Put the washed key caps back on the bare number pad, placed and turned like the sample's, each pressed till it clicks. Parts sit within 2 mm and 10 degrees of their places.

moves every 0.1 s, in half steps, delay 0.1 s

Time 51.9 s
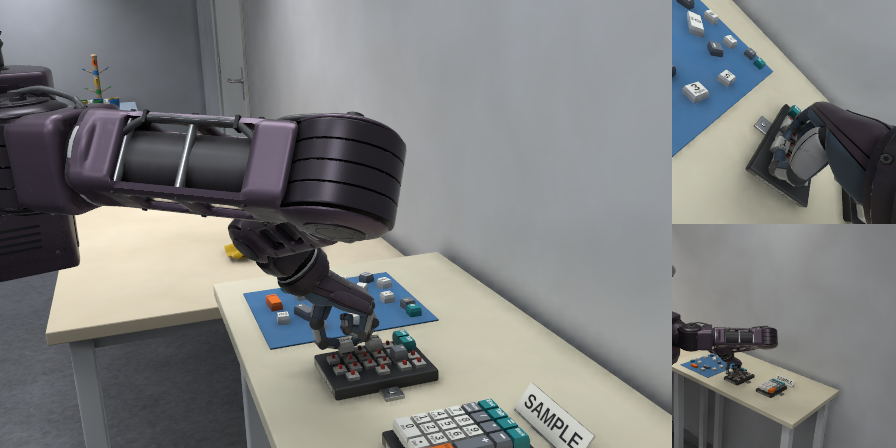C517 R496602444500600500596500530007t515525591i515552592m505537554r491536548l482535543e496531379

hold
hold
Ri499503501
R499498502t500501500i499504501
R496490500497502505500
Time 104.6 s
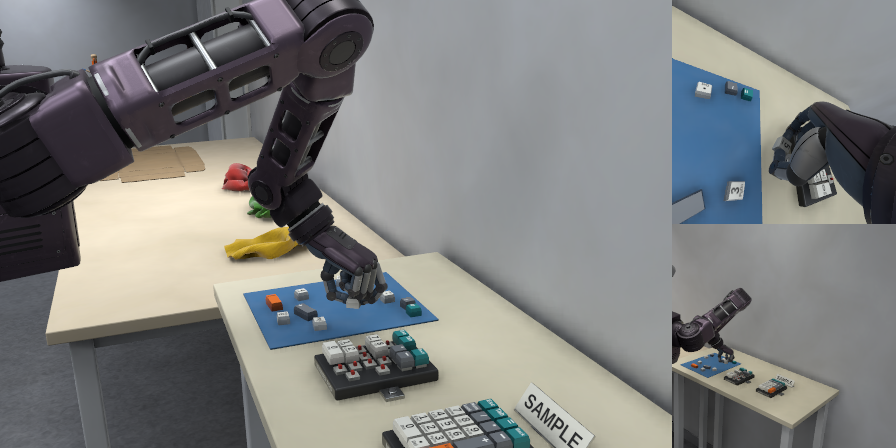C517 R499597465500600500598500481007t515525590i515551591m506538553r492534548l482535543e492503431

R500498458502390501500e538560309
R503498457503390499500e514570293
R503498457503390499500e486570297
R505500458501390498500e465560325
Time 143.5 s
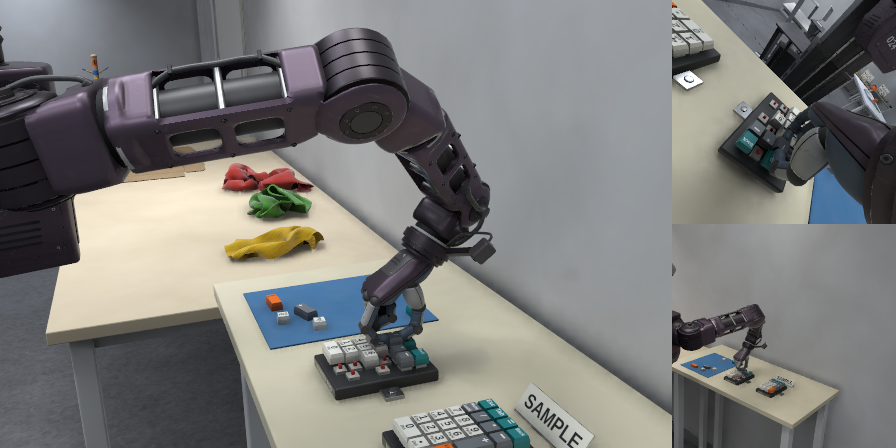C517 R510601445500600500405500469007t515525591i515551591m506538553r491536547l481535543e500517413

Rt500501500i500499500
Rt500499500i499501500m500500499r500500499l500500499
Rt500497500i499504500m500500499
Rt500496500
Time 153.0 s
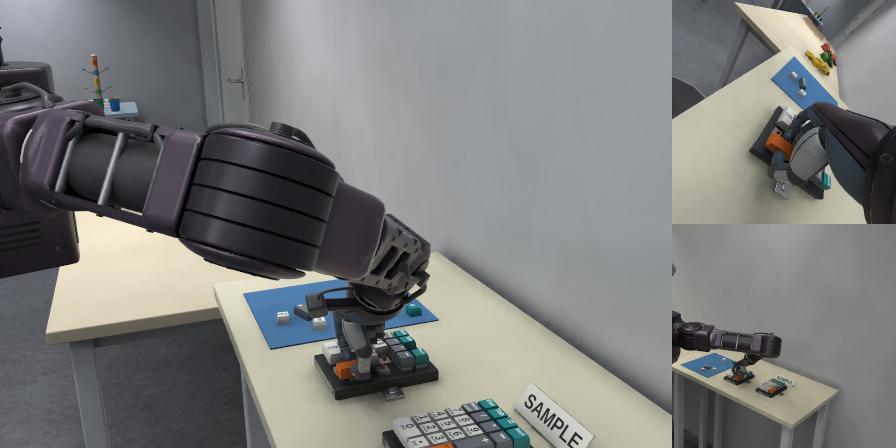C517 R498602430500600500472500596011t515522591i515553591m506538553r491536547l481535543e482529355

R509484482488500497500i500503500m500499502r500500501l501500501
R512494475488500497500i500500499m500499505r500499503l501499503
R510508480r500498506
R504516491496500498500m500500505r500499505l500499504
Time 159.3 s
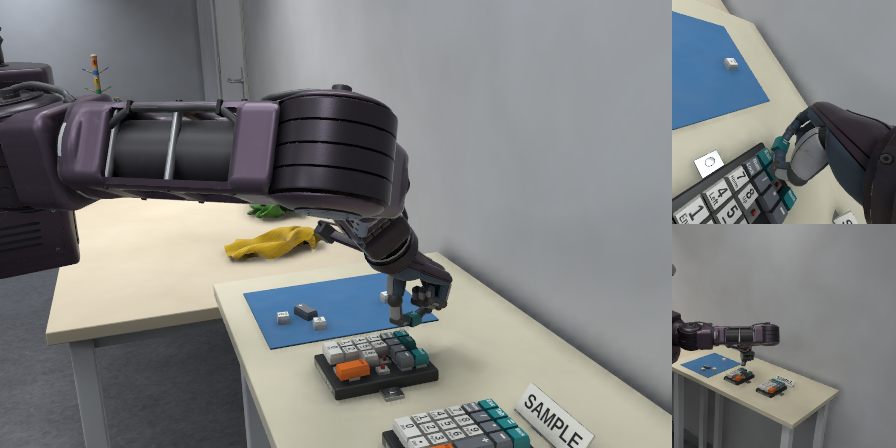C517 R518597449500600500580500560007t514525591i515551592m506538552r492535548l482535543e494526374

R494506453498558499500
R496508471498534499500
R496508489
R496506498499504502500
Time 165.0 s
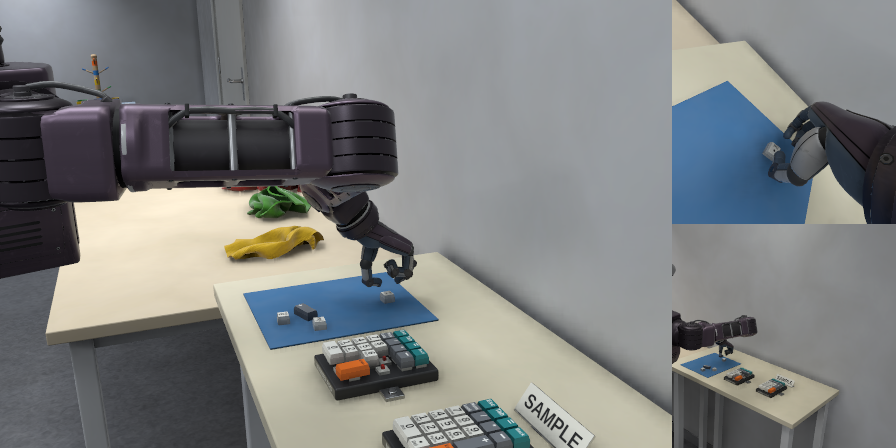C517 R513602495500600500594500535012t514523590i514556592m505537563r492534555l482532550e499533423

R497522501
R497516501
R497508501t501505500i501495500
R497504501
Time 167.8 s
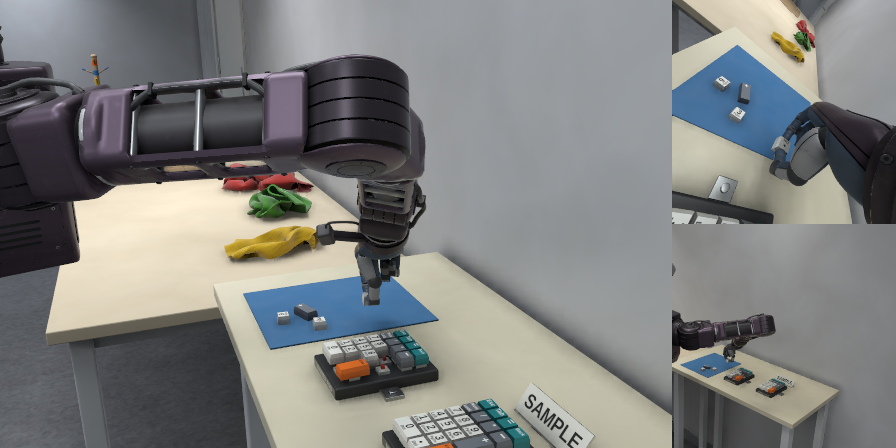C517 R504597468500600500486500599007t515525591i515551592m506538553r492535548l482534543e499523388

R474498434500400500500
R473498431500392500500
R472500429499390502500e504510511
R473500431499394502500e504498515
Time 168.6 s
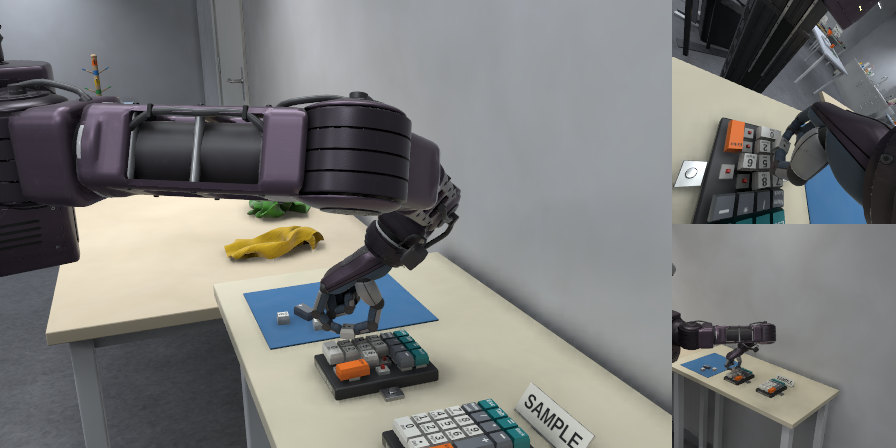C517 R496597443500600501401500513007t515525591i515551592m506538553r492535548l482534543e498528385

R489506463498444499500e506446534
R490504475498460499500e504448529
R494504486498478499500e502474519
R496506494
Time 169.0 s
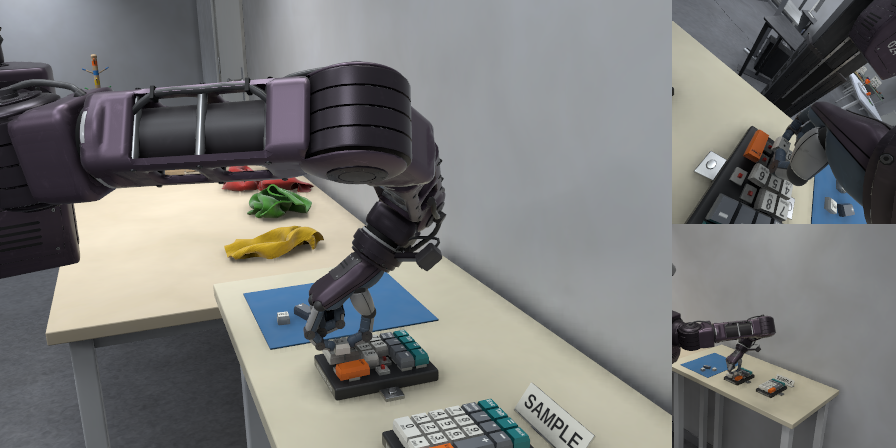C517 R494598435500600500403500475007t515525591i515551592m506538553r492535548l482534543e499521390

hold
R499502502
hold
hold
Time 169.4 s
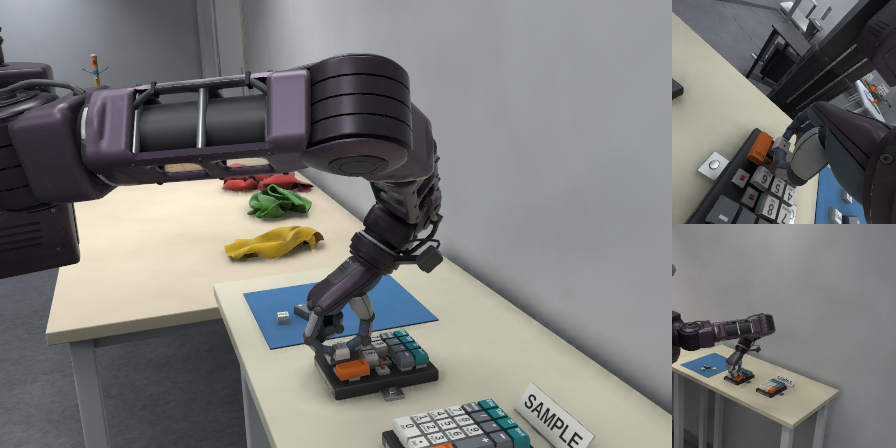C517 R493599434500600500404500471007t515525591i515551592m506538553r492535548l482534543e499521391

hold
R497506501t501505497i501495497m500500499r500501499l500501499
R498514499t501504498i501496498
R497516501m499500500l500501500
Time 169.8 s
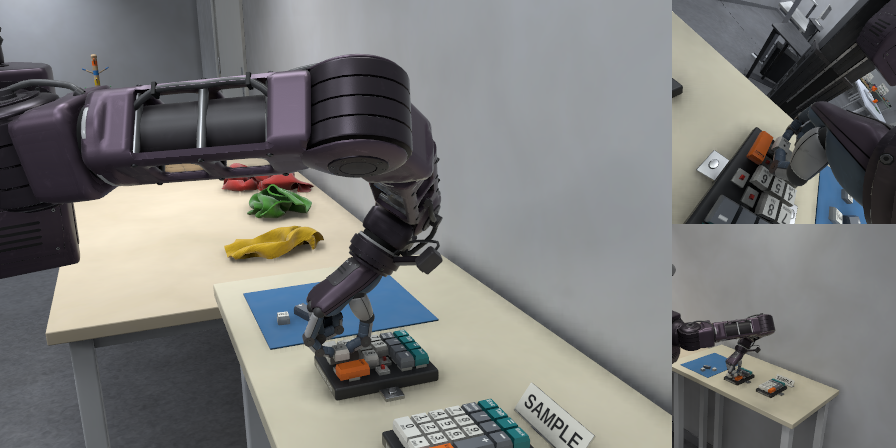C517 R493599434500600500404500471007t515525590i515551592m506538553r492535547l482534543e499521391

R497512501t500503499i500497499m500500501r500500501
R497506501m500500502l501500501
Rt500502499i500498499
Rt500501500i500499500m500500499l500499500
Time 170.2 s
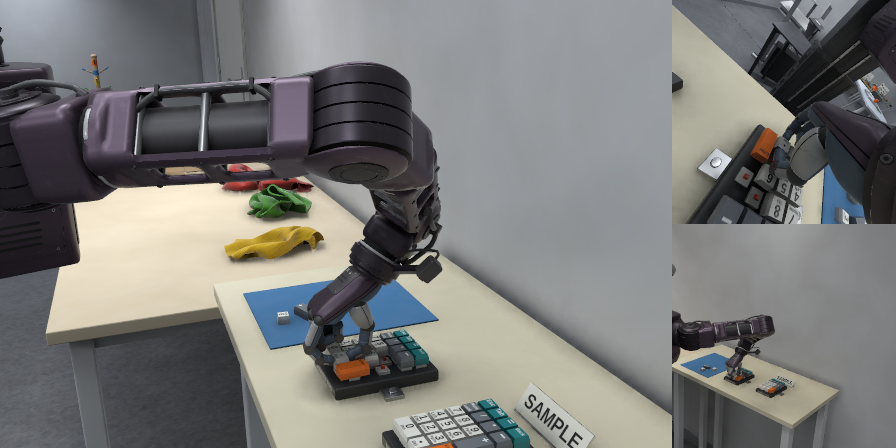C517 R493602434500600500404500471007t515525590i515551592m505538554r492535548l482535543e500523391

Rt500499500i500501500r500500499l499500499
Rt500497500i500503500
Rt500496501i500503500
Rt500497500
Ri500501500
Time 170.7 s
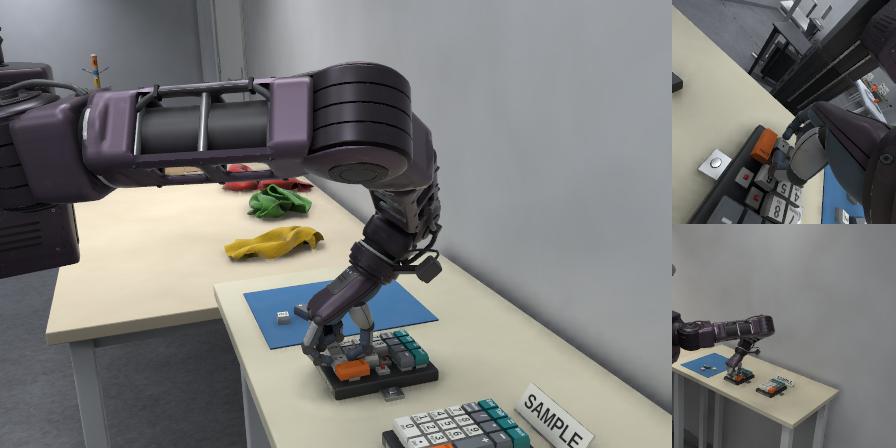C517 R493602434500600500404500471011t515522591i515554592m505538553r492535547l481535543e499523391

hold
Rt500498500
R503490504503500495500
R510484507503500490500
R519486511503500488500t500501500i500502499m500499502r500500501l501499502
R524496514503500488500t500502500m500500505l501499503
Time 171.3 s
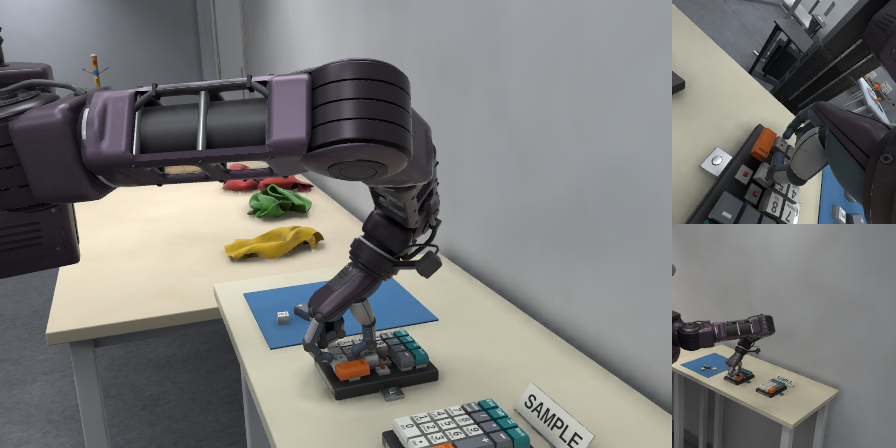C517 R494600435503600501404503471014t515520590i515555592m505538553r492535547l481535543e499522390

R519508511m500500505r500499505
R512518508i500496499m500500504
R508522506i500493499l500500501
R508522506i500491499l500500501
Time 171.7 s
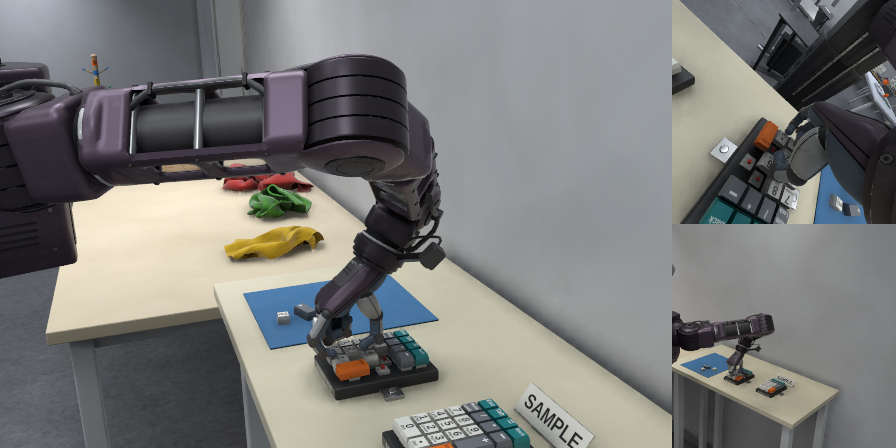C517 R497600436508600502405508471016t515522590i514563591m505537558r492534551l482534545e499522391

Ri501488499l500500501
R508512502i502486498
Ri502484497
Rt499501501i503483496
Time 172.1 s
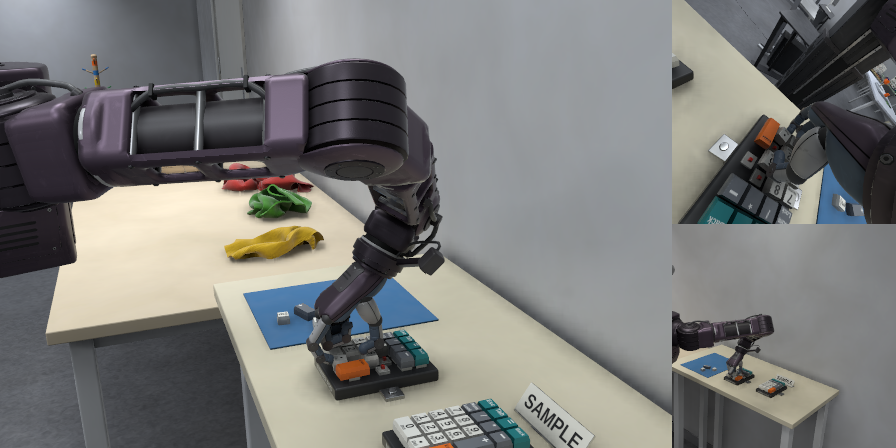C517 R497601437508600503405508471017t515522589i513565593m505537559r492534552l482534547e500523392

Ri503482495
R510512503t498502501i503481494
R510516503i503480493e502500510
R510520503i504479492
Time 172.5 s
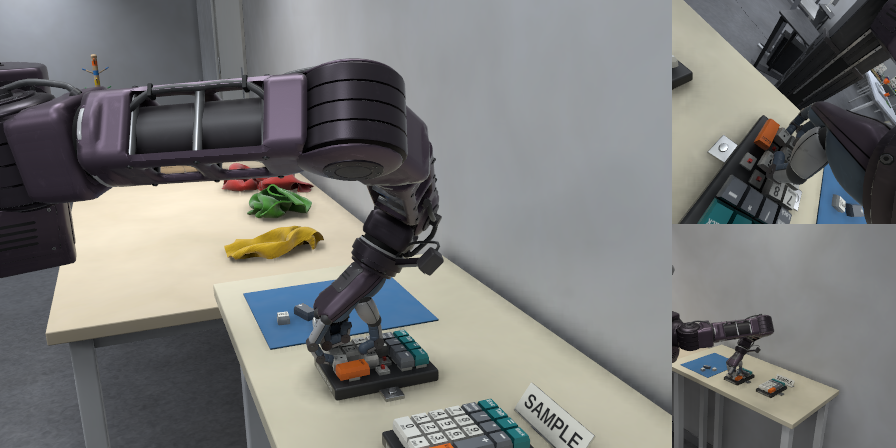C517 R497601436508600503405508471017t515521589i513564593m505537559r492534552l482534547e499523392

R512520503t498503501i504478492
Rt498504500i504477491
Rt498505500i504477490
Ri505476490
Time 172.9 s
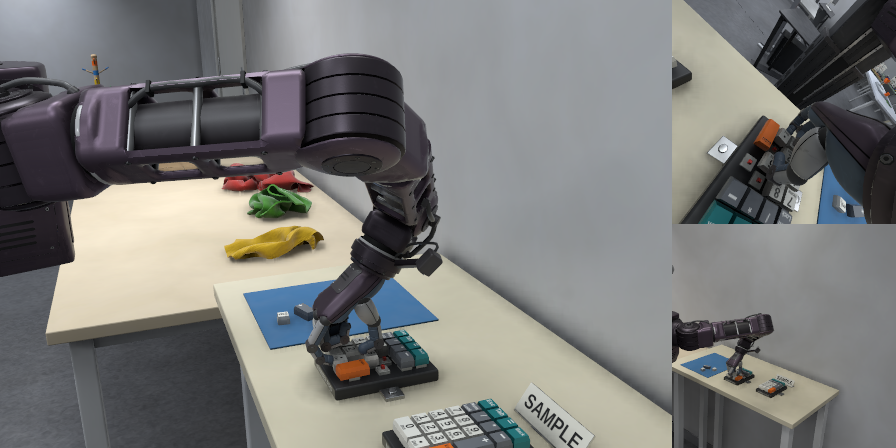C517 R496602436508600503405509471017t514521588i513563593m505537559r492534552l482534547e500522392

Ri505476489
hold
Rt500503501i497476488
Ri505476488
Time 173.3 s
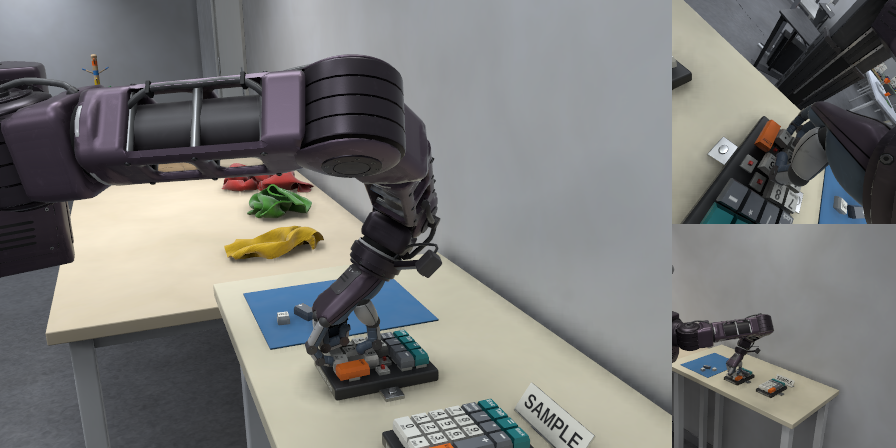C517 R496602436508600503405509471016t512521587i513562593m505537559r492534552l482534547e500522392

hold
Rt501503501
Ri505476488
Rt502503502
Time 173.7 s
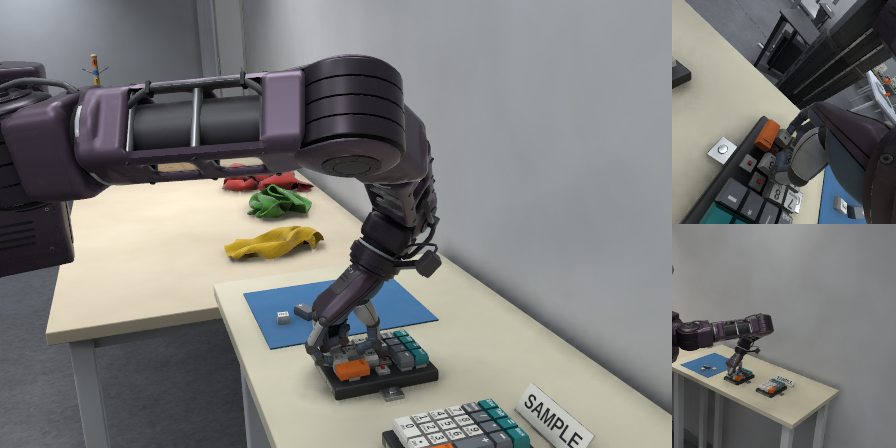C517 R496602436508600503405509471016t513521587i513562593m505537559r492534552l482534547e500522392

Ri505476487
hold
hold
hold
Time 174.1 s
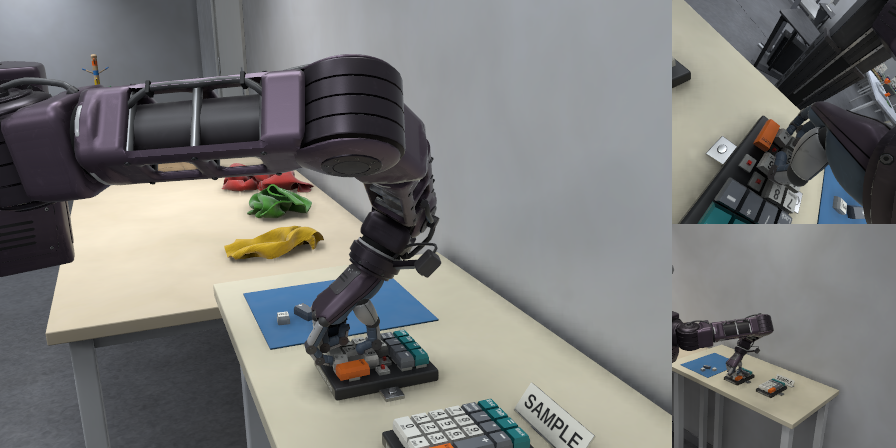C517 R496602436508600503405509471016t514521587i514562592m505537559r492534552l482534547e500522392

hold
Rt502503502
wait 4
Rt503503502
hold
hold
hold
Ri505476487
hold
R514514503
R506506501
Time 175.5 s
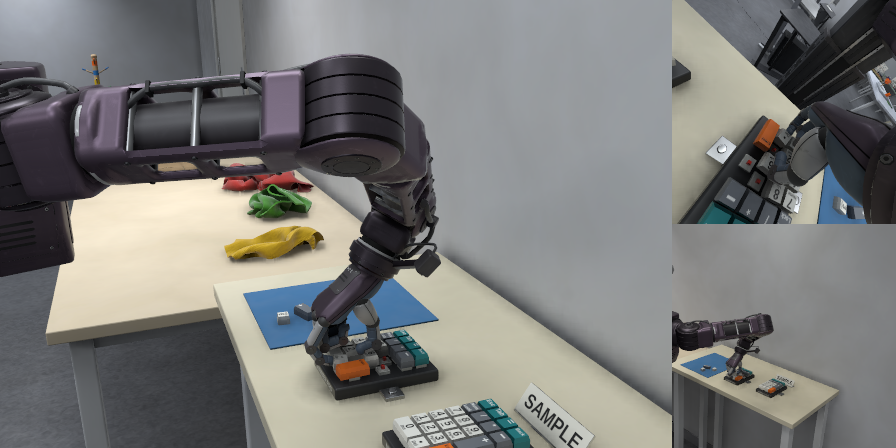C517 R496602436508600503405509471016t514521587i513562592m505537559r492534552l482534547e500522392

R497496496
R495488496498500504500
R487482494497500512500t501502500i501495497l501500501
R485484495496500513500i500500501
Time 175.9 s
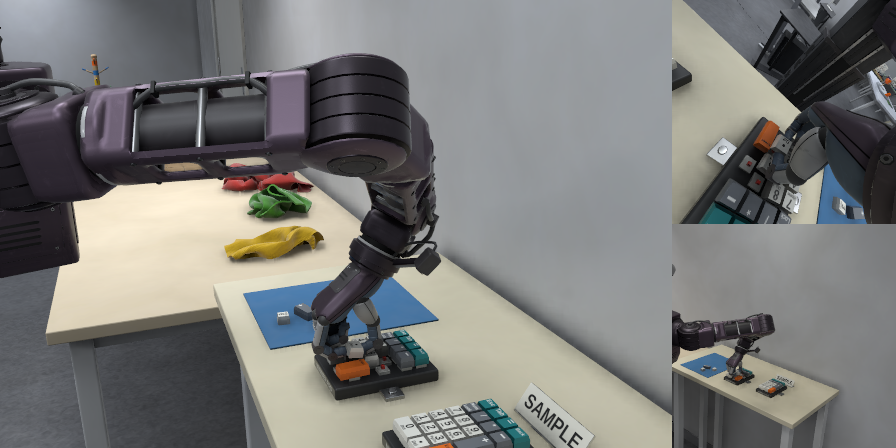C517 R496601436508600503405509471009t516519590i517544584m505537559r492534552l482534547e499521391

R485488495497500512500t500504499i499502503
R490496497496500507500t499503499i499503503
Ri499503502
Ri499504503
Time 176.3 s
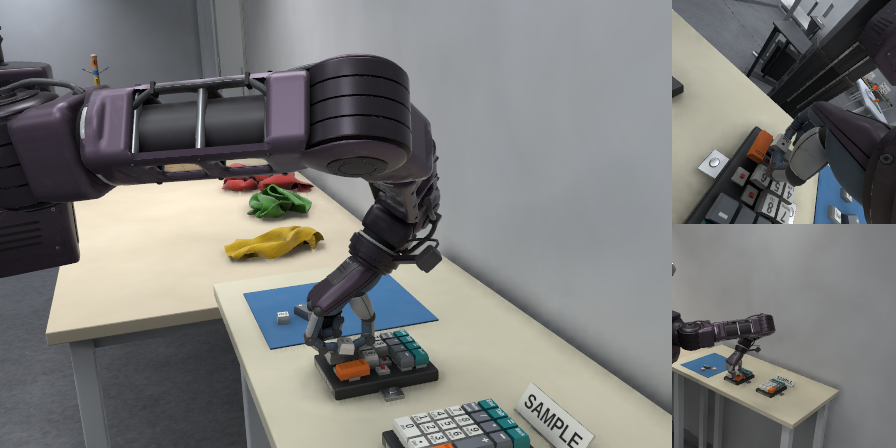C517 R494599434501600500404501471008t516522591i516548587m505537559r492534552l482534547e499521390

Rt499501499i499504503
Rt499501499i499504502
Rt499500500i499503502
Ri499503501m500500501r500500501l500499500
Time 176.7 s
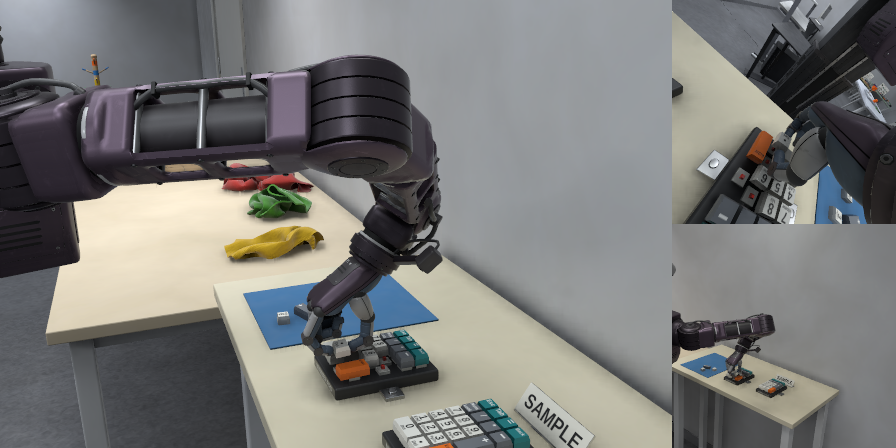C517 R493599435500600500404500471010t515523590i515554591m505537559r492534552l482534547e499521391

Rm500500502l500499501
Ri500501500m500500503r500500502
R498500499504500502500t500499501i500501500l500500501
R497500496515500505500l500500502
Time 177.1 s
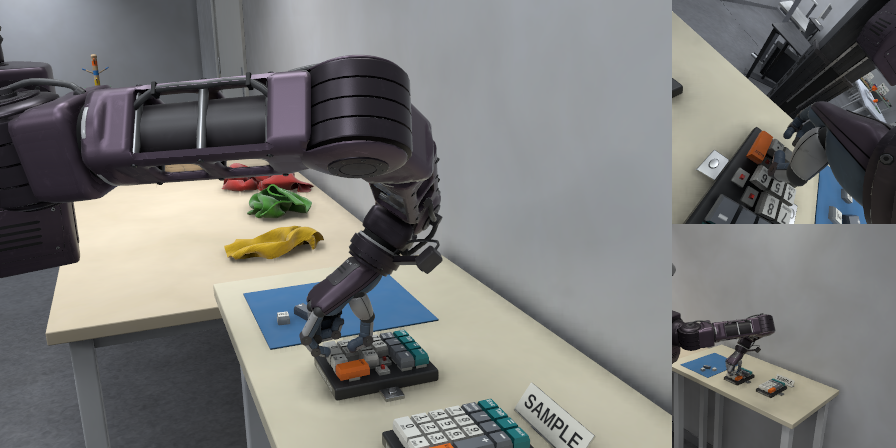C517 R493599435500600500404500471011t515523590i514556592m505537561r492534554l482533548e499521391

R498502495528500507500r500500501
R498504495535500510500
R500504496537500511500
R500504496537500511500e485518453
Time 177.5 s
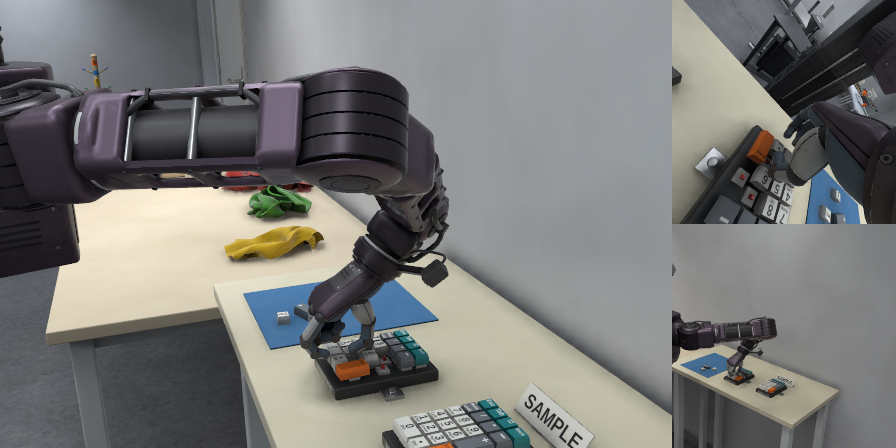C517 R493599434496599515404500471013t515522591i514557592m505537562r492534555l482533550e498524384

R500502496538500509500
R498502495539500510500
R498504495535500510500
R499502497522500506500
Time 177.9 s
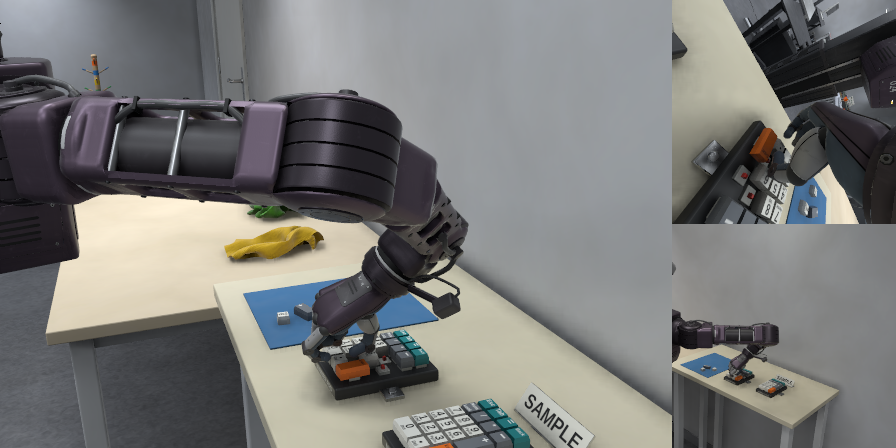C517 R493600434488591539404500471013t515522591i514557592m505537562r492534555l482533550e495528375

hold
R497500501
R497500501500500500500
hold
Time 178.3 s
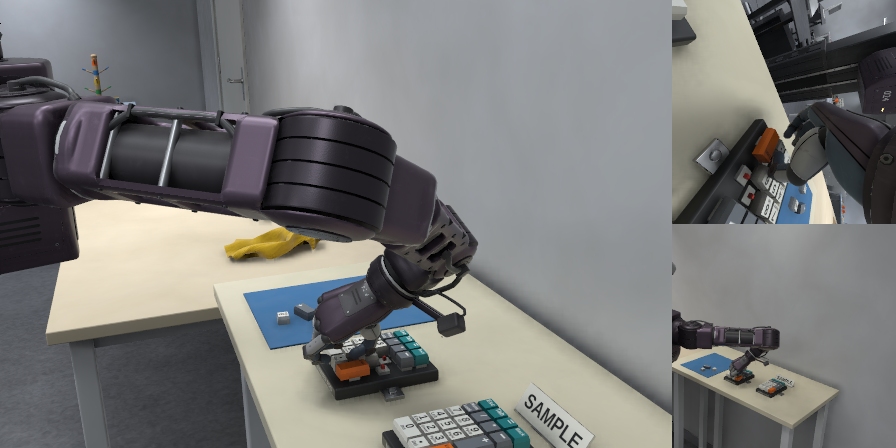C517 R493600434486587548404501471013t515522591i514557592m505537562r492534555l482533550e493529372

hold
R497492501495500497500e498504495
R497488501487500494500
R500486504478502489500
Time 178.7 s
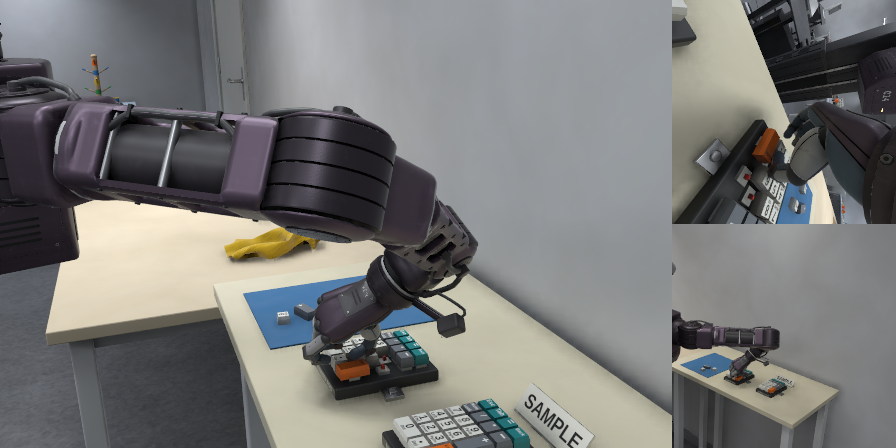C517 R493600434486587547404501471013t515522591i514557592m505537562r492534555l482533550e493530372

R503486508469502485500
R507492512464502482500
R510496516462502482500
R514498518462502482500e520478559
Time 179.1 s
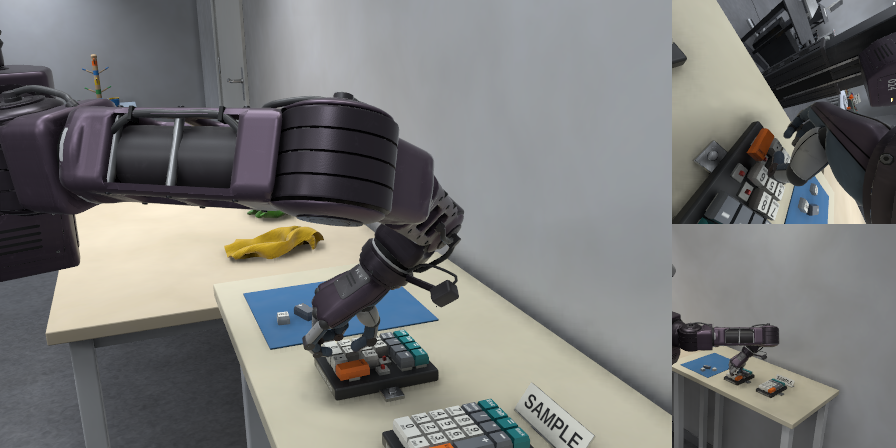C517 R494598434495595531404504471013t515522591i514557592m505537562r492534555l482533550e495527376

R514500516464502482500e518476562
R511504514471500486500e514474558
R506506510478500489500
R502504505487500494500
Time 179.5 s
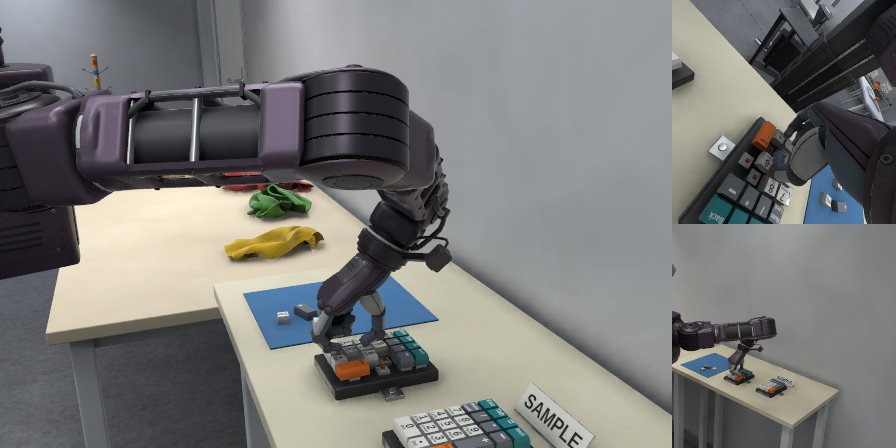C517 R498598436506599508405508471013t515522591i514557592m505537562r492534555l482533550e499523387

hold
hold
hold
hold
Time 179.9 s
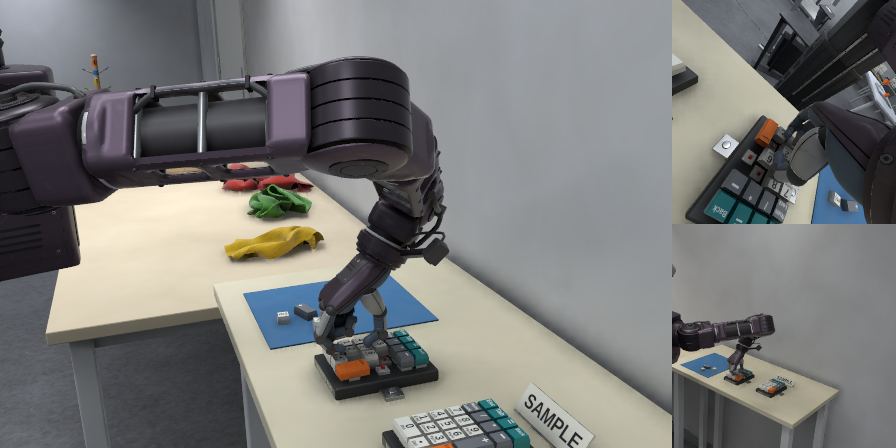C517 R498599437508600503405509471013t515522591i514557592m505537562r492534555l482533550e499522391

R497502501
R497506501
R497512501
R497516501
R497516501
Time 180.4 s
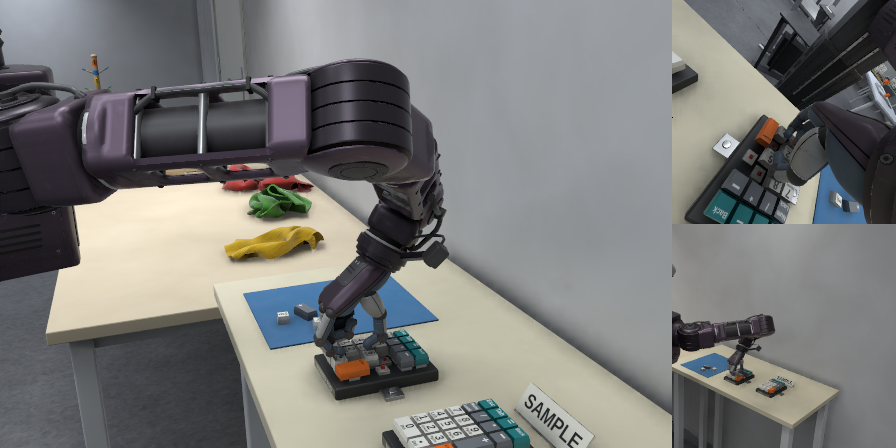C517 R498600437508600503405509471013t515522591i514557591m505537562r492534555l482533550e499522391

R500518500
Ri499502502
Ri499503503
Ri499503504
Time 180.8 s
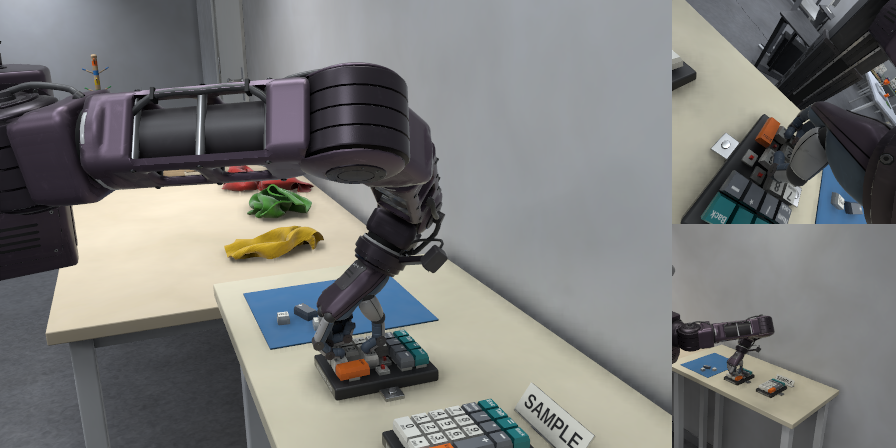C517 R498601437508600503405508470012t515522591i515555589m505537562r492534555l482533550e499523391

R502514501i499504505
Rt500499500
R502506501t500502499i500502503
R504494502499500502500t500501500i500501503
R499486515497502505500i499501503
R489482541496504509500i499501502e505492536
R474484572497506510500e508498562
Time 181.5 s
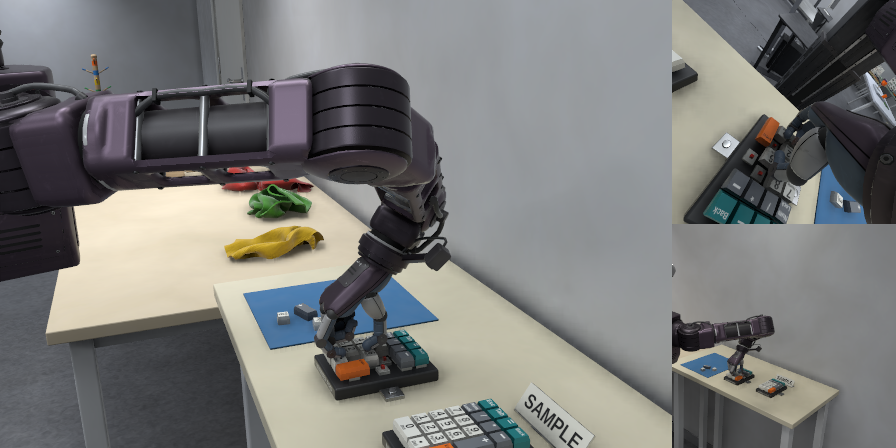C517 R498600437506600502405506471011t515523591i515556592m505537562r492534555l482533550e500523392

R465492599498508508500i500500499e507506581
R462500610500510504500e504512589
R463506613499510502500e498514595
R465508603500510500500e495518584
